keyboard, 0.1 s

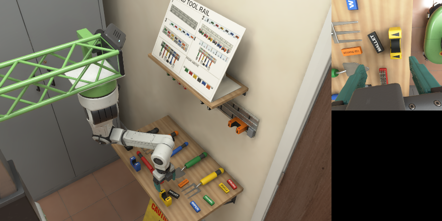R -3 1261 860, 8 100 5, -75 9 -65, 82. Base. Camera 1375, 0 68 74, 100 0 0

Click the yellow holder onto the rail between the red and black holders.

> f9 s5 k1 e1 j1
